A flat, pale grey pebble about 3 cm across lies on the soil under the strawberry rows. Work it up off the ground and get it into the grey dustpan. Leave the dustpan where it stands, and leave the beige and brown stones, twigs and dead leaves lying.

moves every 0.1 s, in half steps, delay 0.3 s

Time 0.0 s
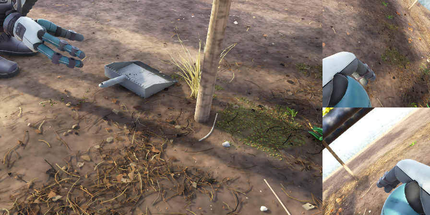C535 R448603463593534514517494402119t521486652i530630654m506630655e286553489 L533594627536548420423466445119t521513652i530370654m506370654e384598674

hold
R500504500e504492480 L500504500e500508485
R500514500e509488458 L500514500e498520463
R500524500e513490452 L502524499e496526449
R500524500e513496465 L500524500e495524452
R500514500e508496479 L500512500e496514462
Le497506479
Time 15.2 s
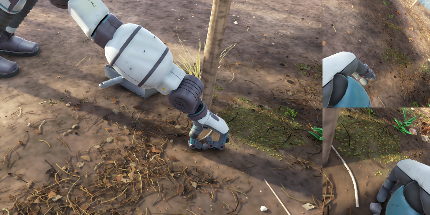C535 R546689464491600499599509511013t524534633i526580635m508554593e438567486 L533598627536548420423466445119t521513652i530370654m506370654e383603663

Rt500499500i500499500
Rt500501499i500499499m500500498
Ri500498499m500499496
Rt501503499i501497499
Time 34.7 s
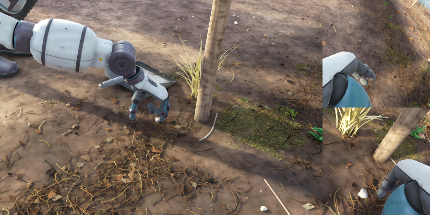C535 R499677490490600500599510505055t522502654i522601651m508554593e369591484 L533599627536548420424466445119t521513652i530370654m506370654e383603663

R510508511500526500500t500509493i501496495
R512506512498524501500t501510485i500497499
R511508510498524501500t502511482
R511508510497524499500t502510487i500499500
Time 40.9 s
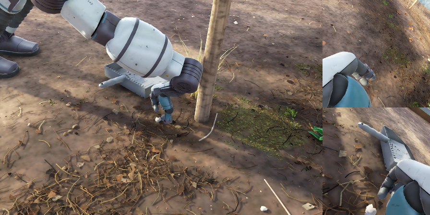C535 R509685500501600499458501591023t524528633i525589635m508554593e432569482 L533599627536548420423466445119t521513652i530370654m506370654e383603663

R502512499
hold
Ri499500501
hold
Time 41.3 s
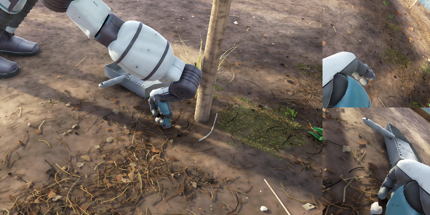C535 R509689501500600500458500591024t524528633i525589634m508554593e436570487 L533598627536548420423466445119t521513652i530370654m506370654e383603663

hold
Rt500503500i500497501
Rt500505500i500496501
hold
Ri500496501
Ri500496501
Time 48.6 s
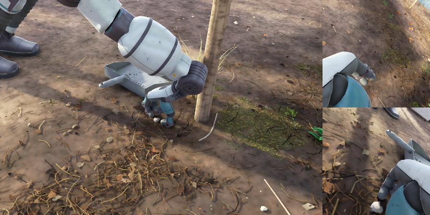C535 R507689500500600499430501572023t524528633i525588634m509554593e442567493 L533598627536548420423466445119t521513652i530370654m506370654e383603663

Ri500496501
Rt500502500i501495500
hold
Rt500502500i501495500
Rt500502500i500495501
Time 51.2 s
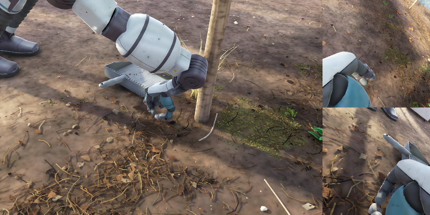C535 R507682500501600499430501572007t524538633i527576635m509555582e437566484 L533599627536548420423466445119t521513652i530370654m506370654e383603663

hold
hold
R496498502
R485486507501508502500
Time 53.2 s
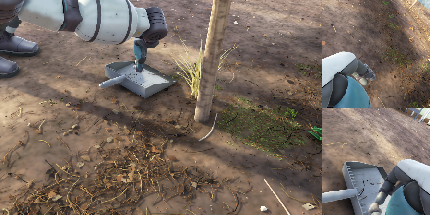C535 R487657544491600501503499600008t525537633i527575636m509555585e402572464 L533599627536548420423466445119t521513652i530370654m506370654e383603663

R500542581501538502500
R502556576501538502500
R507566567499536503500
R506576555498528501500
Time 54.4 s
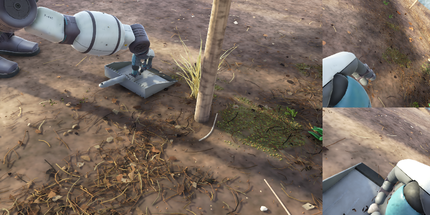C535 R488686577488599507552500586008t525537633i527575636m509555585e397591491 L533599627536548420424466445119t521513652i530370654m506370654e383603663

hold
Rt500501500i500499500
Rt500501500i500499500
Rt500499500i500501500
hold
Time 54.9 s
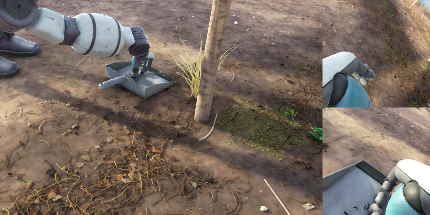C535 R488688577488599507552500586008t525537633i527575636m509555585e397591492 L533599627536548420424466445119t521513652i530370654m506370654e383603663

Rt500498500i500501500
Ri500502500
Rt500494501i499506499
Rt500496500i499509499m500500504
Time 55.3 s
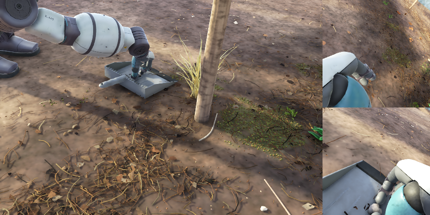C535 R488688577488599507552500586010t525536633i526576636m509555585e397591492 L533599627536548420424466445119t521513652i530370654m506370654e383603663

Ri499506500m500499506
Rm500500506
R500492500t499497500i499503500
R500478500t499493501i499507500m500500502
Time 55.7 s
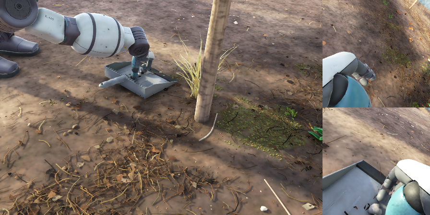C535 R488688577488599507552500586018t525531633i525584635m509554589e397591492 L533599627536548420424466445119t521513652i530370654m506370654e383603663

R502458499t499490505i499509503e501488478
R502438499t496490510i498510508
R502420499t496490514i497509513
R502410499t498491513i497510515
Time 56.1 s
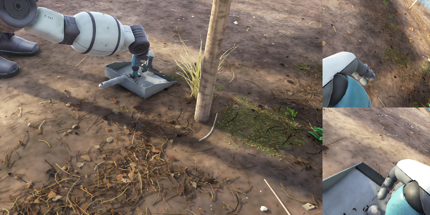C535 R488684577488599507552500586028t524525635i525591636m509554592e397590490 L533599627536548420423466445119t521513652i530370654m506370654e383603663

R505404497t502492509
R507402497t503496505i500503505
R505410497t503499502
R504426498
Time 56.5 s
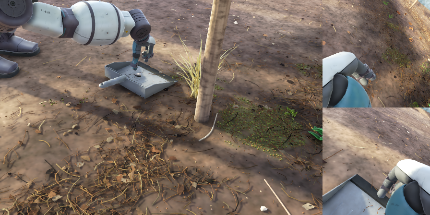C535 R488669577489599507552500586046t521513650i521604652m509554593e396588485 L533599627536548420423466445119t521513652i530370654m506370654e383603663

R502450499t501500500
R502476499t497499500
hold
hold
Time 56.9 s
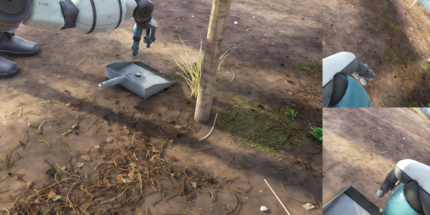C535 R489652576489599507552500586048t524511654i521605655m509554593e397584479 L533599627536548420423466445119t521513652i530370654m506370654e383603663

hold
hold
hold
hold
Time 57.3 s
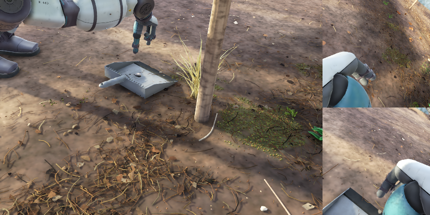C535 R489650576488599507552500586049t521510654i521605655m509554593e398584479 L533599627536548420423466445119t521513652i530370654m506370654e383603663

hold
hold
hold
hold
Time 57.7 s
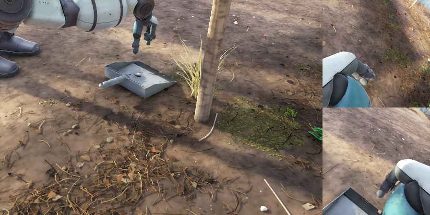C535 R489650576488599507552500586049t521510654i521605655m509554593e398584479 L533599627536548420423466445119t521513652i530370654m506370654e383603663

hold
hold
hold
hold
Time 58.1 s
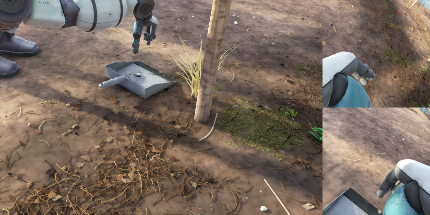C535 R489650576488599507552500586049t521510654i521605655m509554593e398584479 L533599627536548420423466445119t521513652i530370654m506370654e383603663

done
